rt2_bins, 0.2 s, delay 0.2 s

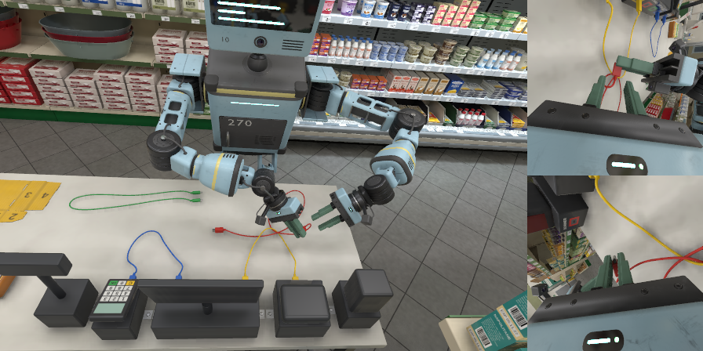R 536 155 941, 36 61 -71, -35 -62 -71, 11. L 510 215 967, 15 -78 -61, -34 -62 71, 34. Base. Camera 1048 -44 1665, -73 9 -68, 3 100 9

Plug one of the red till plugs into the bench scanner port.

0 129 127 128 128 128 128 255 128 128 128 128 128 128 177 128 128 128
